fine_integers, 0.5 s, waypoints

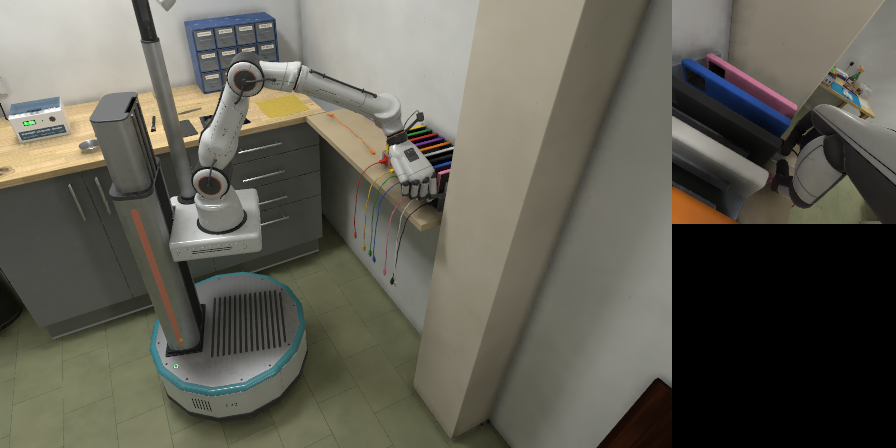R 696 -179 927, 13 6 -99, 31 -95 -2, 1, tips 25 50 155, 26 81 157, 9 64 89, -15 61 80, -31 59 72. Base. Camera 241 -1273 1728, 13 78 -61, 98 -18 -1
69630,-17913,92664,-30543,-4902,-2124,83,2503,5048,15490,2619,8149,15727,947,6372,8935,-1457,6070,7956,-3124,5941,7186,0,0,0

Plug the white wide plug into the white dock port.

67912,-18674,93165,-30443,-5261,-3795,46,2607,5835,15118,2719,7349,15328,948,6381,8937,-1484,6106,7926,-3062,5938,7179,7,9,0
